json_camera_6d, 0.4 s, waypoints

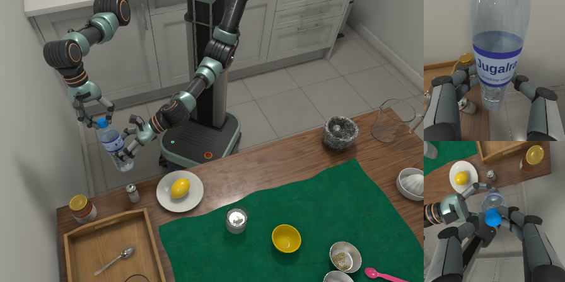R -344 -60 995, 18 72 67, -97 22 3, 20, tips 0 -23 145, 12 12 146, -12 16 146. L -317 26 1083, -86 49 16, -24 -65 72, 48, tips 0 34 145, 12 -31 146, -12 -31 146. Camera 1800, 1 -61 -79
{"right": {"position": [-0.344, -0.060, 0.995], "rotation": [0.132, 0.662, -0.738, -0.974, 0.224, 0.026], "gripper": 0.020, "thumb": [0.000, -0.023, 0.145], "index": [0.012, 0.012, 0.146], "middle": [-0.012, 0.016, 0.146]}, "left": {"position": [-0.317, 0.026, 1.083], "rotation": [-0.458, -0.579, -0.674, -0.243, -0.648, 0.722], "gripper": 0.048, "thumb": [0.000, 0.034, 0.145], "index": [0.012, -0.031, 0.146], "middle": [-0.012, -0.031, 0.146]}}

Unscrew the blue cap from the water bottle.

{"right": {"position": [-0.345, -0.060, 0.995], "rotation": [0.153, 0.654, -0.741, -0.970, 0.242, 0.013], "gripper": 0.005, "thumb": [0.000, -0.002, 0.136], "index": [0.012, -0.004, 0.139], "middle": [-0.012, -0.002, 0.139]}, "left": {"position": [-0.317, 0.025, 1.083], "rotation": [-0.461, -0.584, -0.668, -0.238, -0.644, 0.727], "gripper": 0.034, "thumb": [0.000, 0.002, 0.134], "index": [0.012, -0.007, 0.139], "middle": [-0.012, -0.008, 0.139]}}
